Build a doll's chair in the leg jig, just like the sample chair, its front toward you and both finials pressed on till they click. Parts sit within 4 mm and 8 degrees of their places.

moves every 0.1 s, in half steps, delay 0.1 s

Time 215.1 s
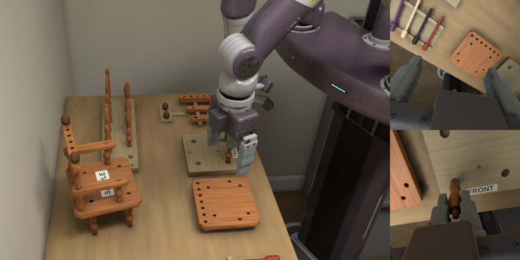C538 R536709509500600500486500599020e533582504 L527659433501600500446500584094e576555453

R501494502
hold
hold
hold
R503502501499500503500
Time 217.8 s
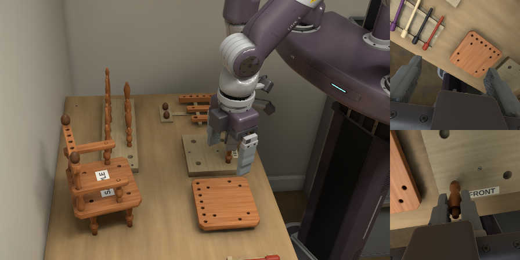C538 R536712509497600500485499599020e533585502 L527659433501600500446500584094e576555453

hold
hold
hold
R503490501
R503480501
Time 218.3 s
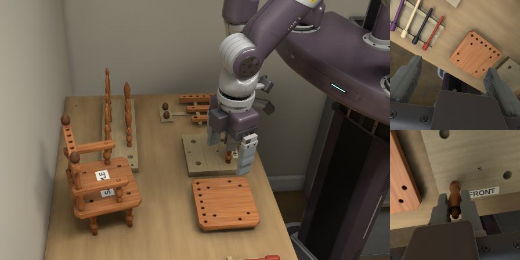C538 R536712509497600500486499599020e533585502 L527659433501600500446500584094e576555453

R503476501
R501478502
R501486502
hold
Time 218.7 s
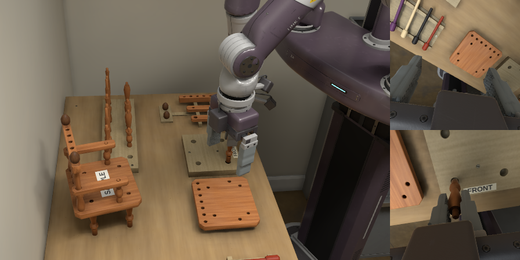C538 R536708509497600500486499599020e534581503 L527659433501600500446500584094e576555453

hold
hold
R503504501
R503508501
R501510502
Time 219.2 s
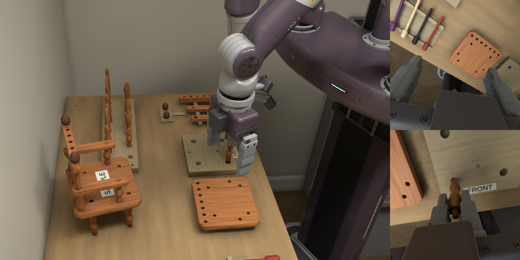C538 R536708509497600500486499599020e534581503 L527659433501600500446500584094e576555453

R501510502
R501510502
R500510500
R501510502
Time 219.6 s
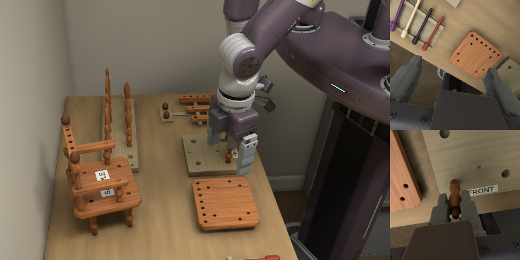C538 R536711509497600500486499599020e534583502 L527659433501600500446500584094e576555453

R503508501
R503504501
hold
hold
R501500502500500500516
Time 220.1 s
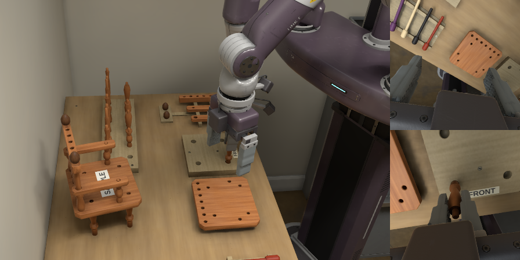C538 R536712509497600500486499599020e534585502 L527659433501600500446500584094e576555453

hold
hold
hold
R503488501
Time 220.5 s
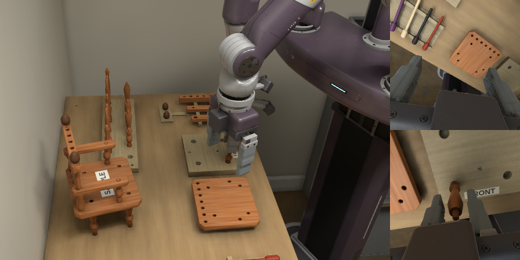C538 R536713509497600500486499599036e533586502 L527659433501600500446500584094e576555453

R503468501499500498500
R503446501
R501430502500500496500
R490434506500500496504
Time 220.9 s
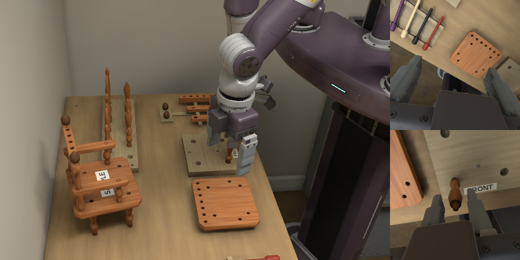C538 R536707509498600500486500599036e535579504 L527659433501600500446500584094e576555453

R470458512
R443480520
R415496529
R398502534
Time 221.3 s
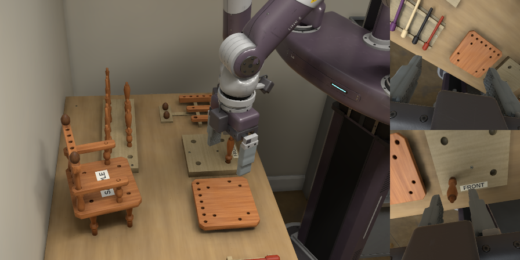C538 R530697511500600500486500599040e532570512 L527659433501600500446500584094e576555453

R389504539
R389504539
R387504540500500500500
R385504541
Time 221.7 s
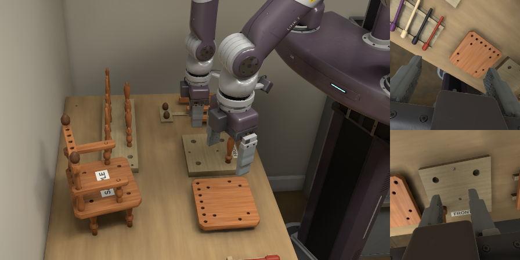C538 R508698519500600500485500599040e520572524 L527659433501600500446500584094e576555453

R385504541
R385504541
R387504540
R396502535
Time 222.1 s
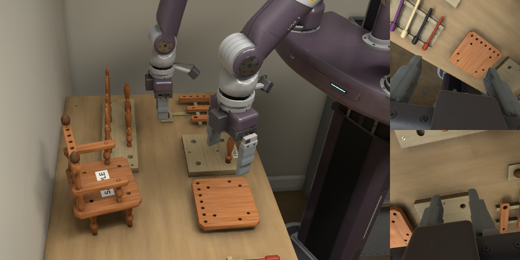C538 R484699527501600500485501599040e511577534 L527659433501600500446500584094e576555453

R409502530
R431502524
R452500517
R473500508
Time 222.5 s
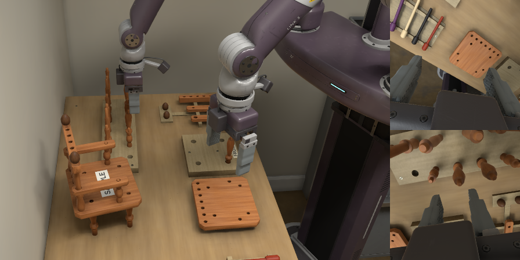C538 R465700534501600500486500599040e505585541 L527659433501600500446500584094e576555453

hold
R500498500
hold
hold
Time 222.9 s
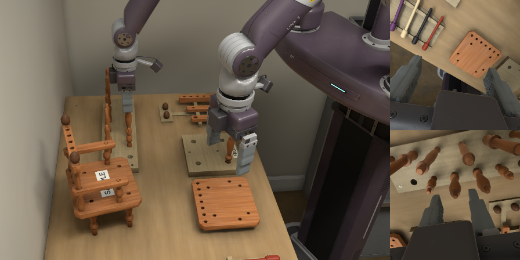C538 R461700536500600500485500599040e504587541 L527659433501600500446500584094e576555453

hold
hold
R503498498
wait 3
R503516501
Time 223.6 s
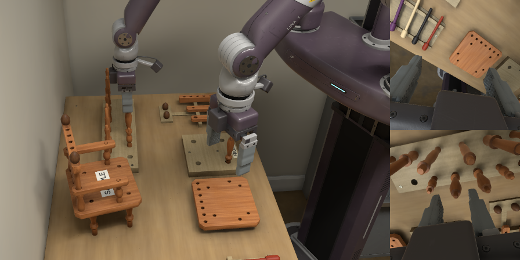C538 R461700535500600500485500599040e504587541 L527659433501600500446500584094e576555453

R505536502
R505548502
R504546500
R503538501
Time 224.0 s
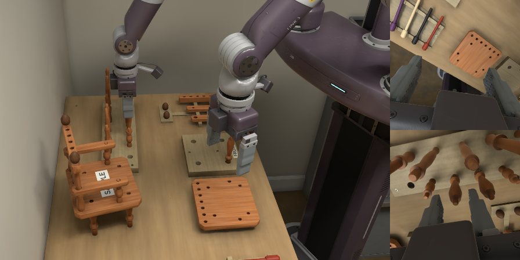C538 R462707536500600500485500599040e503593541 L527659433501600500446500584094e576555453

R503528501498500501460
R504514500
hold
R503502498
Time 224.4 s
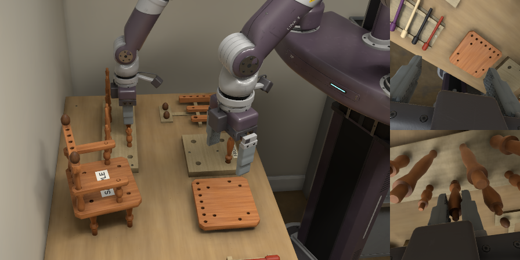C538 R462713536500600499486501599020e502598541 L527659433501600500446500584094e576555453

R503498498
R502480499
R504458500
R512436500
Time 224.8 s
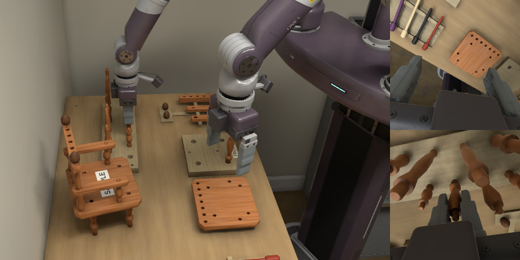C538 R462712535500600500485500599020e502597541 L527659433501600500446500584094e576555453

R527434499
R556452499
R589478499
R611494498
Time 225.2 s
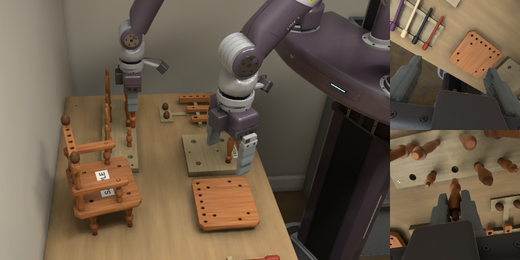C538 R467701535499600499486501599020e506584541 L527659433501600500446500584094e576555453

R622500497
R626502497
R627504498
R627504498502500499500
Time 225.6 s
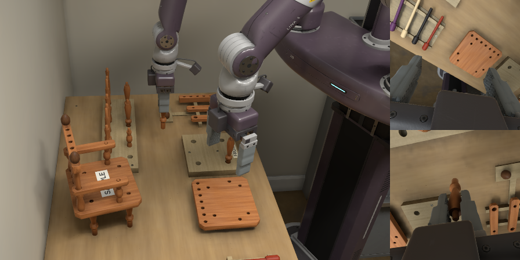C538 R491700535499600499485500599020e512576539 L527659433501600500446500584094e576555453

R625504499
R623502498
R613502497
R595510498
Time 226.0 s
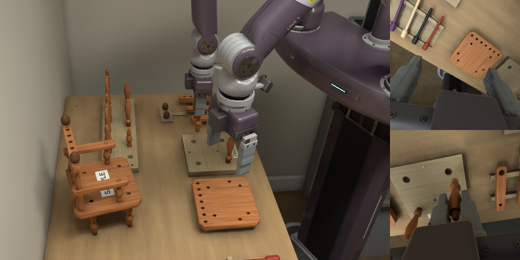C538 R516702534499600500486499599020e518574533 L527659433501600500446500584094e576555453

R572520499
R544526501
R522526502
R507516501
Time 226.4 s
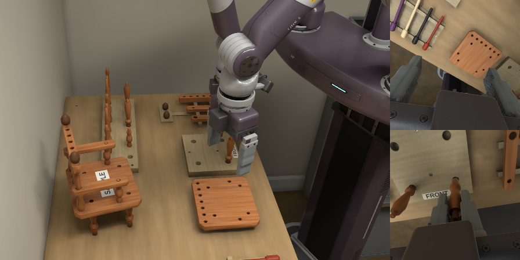C538 R532705533500600500486500599020e520579527 L527659433501600500446500584094e576555453

hold
hold
R503498501
hold
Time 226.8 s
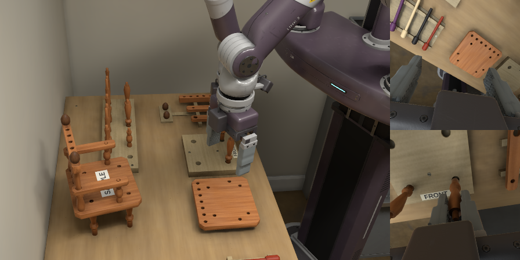C538 R533708533500600500485500599020e520582526 L527659433501600500446500584094e576555453

R503504501
R503508501
R503510501
R501508502
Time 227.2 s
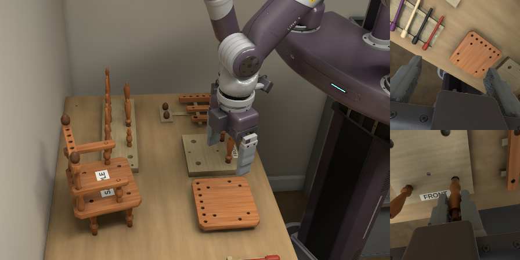C538 R533709533500600500485500599020e520583526 L527659433501600500446500584094e576555453

R501510502
R503510501
R503510501
R502508499
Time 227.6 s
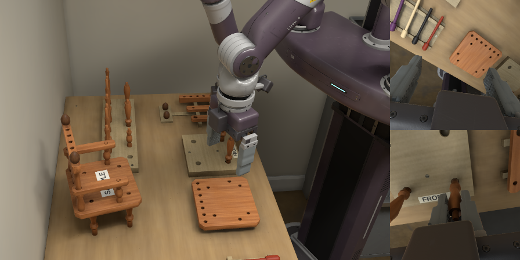C538 R533711534500600500485500599020e519585526 L527659433501600500446500584094e576555453

hold
R503500501
hold
hold
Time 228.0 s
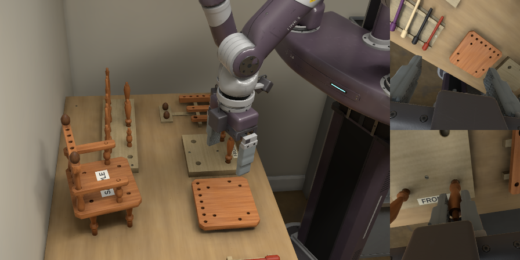C538 R533712533500600500485500599020e518587526 L527659433501600500446500584094e576555453

hold
R502498499500500500516
hold
hold
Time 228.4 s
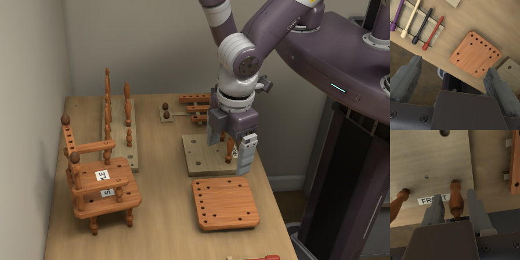C538 R533712533500600500485500599036e518587526 L527659433501600500446500584094e576555453

hold
R501496502
R501476502
R503452501
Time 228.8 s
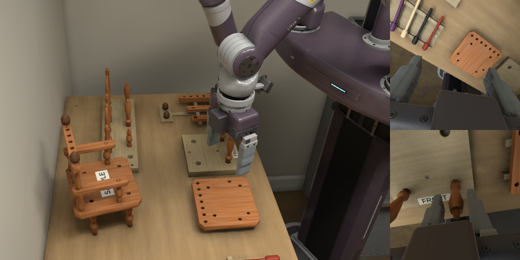C538 R533712533500600500485500599036e518587526 L527659433501600500446500584094e576555453

R503434501
R497430502500500500504
R472448507
R441474510
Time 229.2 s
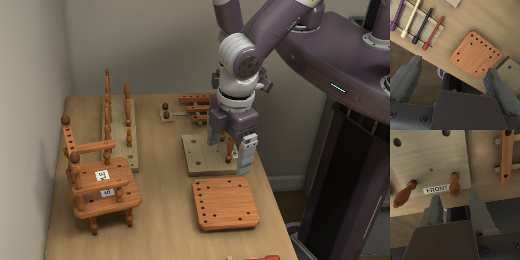C538 R532698534500600500485500599040e523574528 L527659433501600500446500584094e576555453

R410494515
R388502521
R376504523
R376504523
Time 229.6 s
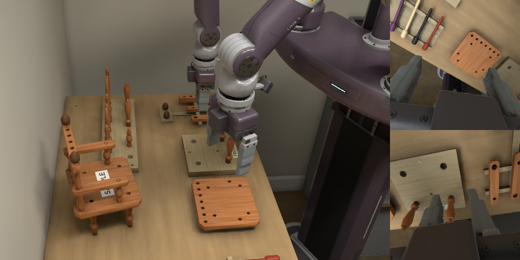C538 R512697538500600500485500599040e519570537 L527659433501600500446500584094e576555453

R377504522
R376504523
R375504521
R377504522
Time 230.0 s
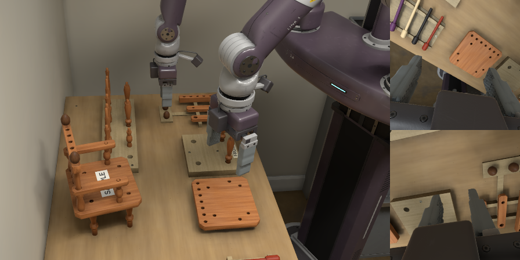C538 R486699543501600500485500599040e512575545 L527659433501600500446500584094e576555453

R388504521
R407502517
R432502510
R458500507
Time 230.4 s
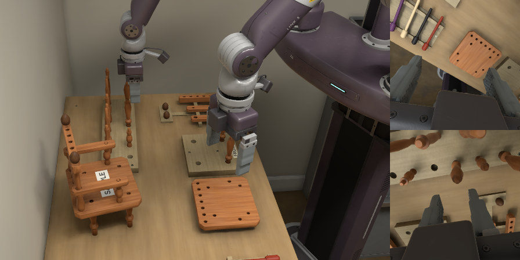C538 R464700547501600500485500599040e505584549 L527659433501600500446500584094e576555453

R480498502
hold
hold
hold
